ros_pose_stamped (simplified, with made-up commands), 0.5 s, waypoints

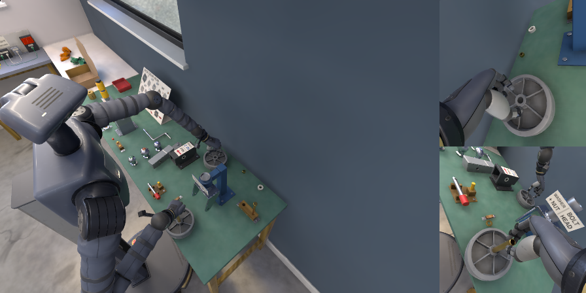R 261 -92 145, 5 4 -100, 71 71 6, 8, tips 15 36 124, 24 59 125, 6 58 125, -10 42 56, -22 42 51. L 634 183 85, 0 0 -100, -82 58 0, 28, tips 15 -17 125, 15 -76 126, 6 -44 74, -10 -40 66, -22 -39 59. Base. Camera 235 -603 1178, 32 57 -76, 86 -50 -2
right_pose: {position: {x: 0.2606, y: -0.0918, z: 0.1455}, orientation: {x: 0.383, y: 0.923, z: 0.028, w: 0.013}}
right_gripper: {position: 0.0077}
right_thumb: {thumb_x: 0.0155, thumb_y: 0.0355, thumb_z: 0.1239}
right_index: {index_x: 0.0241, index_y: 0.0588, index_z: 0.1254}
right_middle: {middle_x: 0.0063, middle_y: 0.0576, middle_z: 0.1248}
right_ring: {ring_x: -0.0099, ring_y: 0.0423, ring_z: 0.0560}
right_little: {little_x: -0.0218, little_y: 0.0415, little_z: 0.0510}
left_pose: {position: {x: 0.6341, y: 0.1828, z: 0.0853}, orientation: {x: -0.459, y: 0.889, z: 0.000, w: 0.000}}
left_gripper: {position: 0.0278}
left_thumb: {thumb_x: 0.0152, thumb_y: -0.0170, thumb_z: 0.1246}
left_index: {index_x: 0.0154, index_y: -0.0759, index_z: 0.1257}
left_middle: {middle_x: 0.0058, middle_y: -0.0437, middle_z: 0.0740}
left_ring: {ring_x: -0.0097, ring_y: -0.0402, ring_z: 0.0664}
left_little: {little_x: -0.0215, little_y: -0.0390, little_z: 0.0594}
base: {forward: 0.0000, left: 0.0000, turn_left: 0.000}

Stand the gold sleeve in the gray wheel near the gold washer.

right_pose: {position: {x: 0.2606, y: -0.0918, z: 0.1295}, orientation: {x: 0.383, y: 0.923, z: 0.028, w: 0.013}}
right_gripper: {position: 0.0000}
right_thumb: {thumb_x: 0.0185, thumb_y: 0.0545, thumb_z: 0.1169}
right_index: {index_x: 0.0218, index_y: 0.0482, index_z: 0.1215}
right_middle: {middle_x: 0.0060, middle_y: 0.0482, middle_z: 0.1208}
right_ring: {ring_x: -0.0100, ring_y: 0.0429, ring_z: 0.0560}
right_little: {little_x: -0.0211, little_y: 0.0407, little_z: 0.0517}
left_pose: {position: {x: 0.6347, y: 0.1832, z: 0.0858}, orientation: {x: -0.459, y: 0.889, z: 0.000, w: 0.000}}
left_gripper: {position: 0.0279}
left_thumb: {thumb_x: 0.0151, thumb_y: -0.0174, thumb_z: 0.1246}
left_index: {index_x: 0.0154, index_y: -0.0761, index_z: 0.1258}
left_middle: {middle_x: 0.0065, middle_y: -0.0438, middle_z: 0.0743}
left_ring: {ring_x: -0.0097, ring_y: -0.0402, ring_z: 0.0666}
left_little: {little_x: -0.0209, little_y: -0.0390, little_z: 0.0595}
